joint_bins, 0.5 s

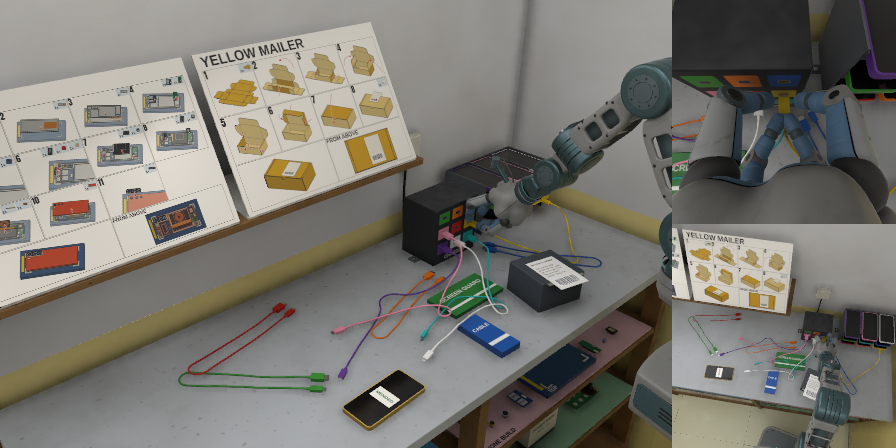R joints 8 -14 24 124 -3 -12 130, 721 43 99, 68 12 -73, -37 -79 -48, 20, tips 0 -30 157, 31 0 157, 0 9 156, -9 0 156. Torso joints 578. Base. Camera -368 1014 854, 78 -41 -47, -47 -88 -1

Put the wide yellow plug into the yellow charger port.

129 128 133 123 125 124 126 9 128 128 128 128 128 128 128 128 128 128 128 128 128 128 128 128
